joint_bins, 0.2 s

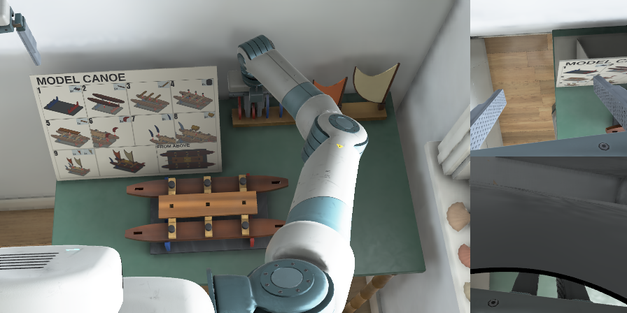R joints 52 27 -68 50 61 -71 26, 696 -317 34, 0 0 -100, -9 -100 0, 18. L joints 74 30 -67 78 73 -101 44, 711 218 359, 0 0 -100, 0 -100 0, 128. Torso joints 901. Base. Camera -23 -158 1362, 41 -6 -91, -15 -99 0

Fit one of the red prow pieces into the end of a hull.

128 128 128 129 128 128 128 36 128 128 128 128 128 128 128 255 128 128 128 128
